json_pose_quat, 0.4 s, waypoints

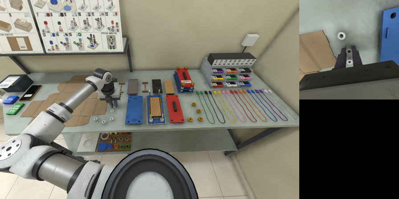R 668 222 19, -1 0 -100, 3 -100 0, 17. Base. Head 0 50. Camera 247 0 575, 64 0 -77, 0 -100 0
{"arm": {"position": [0.668, 0.222, 0.019], "rotation": [0.000, -1.000, -0.016, 0.003], "gripper": 0.017}, "base": [0.000, 0.000, 0.000], "head": [0.003, 0.873]}

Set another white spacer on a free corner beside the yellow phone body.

{"arm": {"position": [0.705, 0.097, 0.083], "gripper": 0.009}, "head": [0.006, 0.872]}
